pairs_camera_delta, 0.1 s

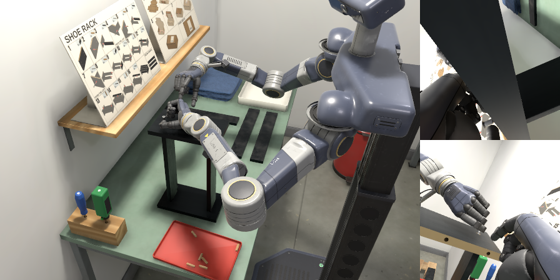R -83 -145 1330, -17 98 -10, -43 -17 -89, 55, tips 15 -1 124, 15 94 125, 6 44 74, -10 41 66, -21 39 60. L -157 -70 1216, -90 5 43, -31 61 -73, 9, tips 18 -30 106, 18 -65 108, 6 -43 73, -10 -41 64, -22 -40 56. Base. Camera 1093, 0 -79 -62

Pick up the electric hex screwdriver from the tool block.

R: grip=+1 thumb thumb_x=+0 thumb_y=+0 thumb_z=+0 index index_x=+0 index_y=+0 index_z=+0 middle middle_x=+0 middle_y=+0 middle_z=+0 ring ring_x=+0 ring_y=+0 ring_z=+0 little little_x=+0 little_y=+0 little_z=+0 | L: position x=+0 y=+0 z=-1 grip=-1 thumb thumb_x=+0 thumb_y=+0 thumb_z=+0 index index_x=+0 index_y=+0 index_z=+0 middle middle_x=+0 middle_y=+0 middle_z=+1 ring ring_x=+0 ring_y=+0 ring_z=+1 little little_x=+1 little_y=+0 little_z=+1 | base forward=+0 left=+0 turn_left=+0.0
